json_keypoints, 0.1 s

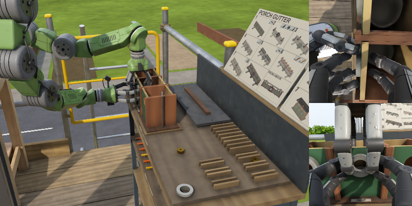R 532 2 125, 98 -22 0, -22 -98 0, 55, tips 18 -35 146, 18 35 147, -18 35 146, -18 -35 146. L 548 -1 135, 0 0 -100, 98 -21 0, 34, tips 18 25 147, 18 -25 147, -18 -25 147, -18 25 146. Base. Camera 42 -1216 685, 39 82 -43, 90 -44 -2
{"right": {"points": [414.5, 28.2, 124.7, 539.7, 38.6, 125.3, 523.6, -34.2, 125.1], "thumb": [18.2, -35.3, 146.5], "index": [18.4, 35.2, 146.7], "middle": [-18.4, 35.3, 146.5], "ring": [-18.4, -35.1, 146.4]}, "left": {"points": [547.5, -0.6, 254.8, 574.0, -6.2, 134.9, 521.2, 5.2, 134.8], "thumb": [17.9, 24.9, 146.6], "index": [18.4, -25.2, 147.0], "middle": [-18.4, -25.1, 146.7], "ring": [-18.4, 25.0, 146.1]}, "base": [0.0, 0.0, 0.000]}

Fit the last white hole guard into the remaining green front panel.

{"right": {"points": [388.4, 33.6, 127.5, 513.9, 39.7, 125.2, 495.2, -32.5, 123.5], "thumb": [18.2, -35.5, 147.0], "index": [18.4, 35.4, 147.0], "middle": [-18.4, 35.3, 146.7], "ring": [-18.4, -35.8, 146.7]}, "left": {"points": [545.5, -0.4, 284.3, 572.0, -5.9, 164.4, 519.3, 5.5, 164.3], "thumb": [18.0, 24.9, 146.7], "index": [18.4, -25.0, 147.0], "middle": [-18.4, -25.3, 146.0], "ring": [-18.4, 25.2, 146.0]}, "base": [0.0, -0.1, 0.000]}
